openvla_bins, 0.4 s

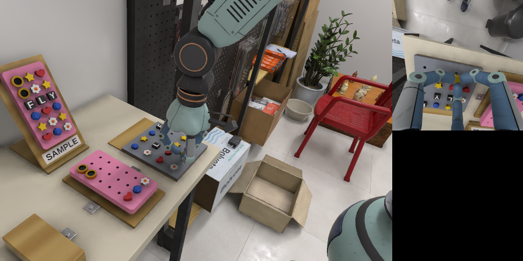R -31 57 634, -15 79 59, -73 32 -60, 12, tips 0 -14 133, 11 7 133, -12 7 133. Base. Camera 464, 15 -79 -60

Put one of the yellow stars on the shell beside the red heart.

99 129 85 128 128 128 0 128 128 128 127 128 128 128 128 128 128 128 128
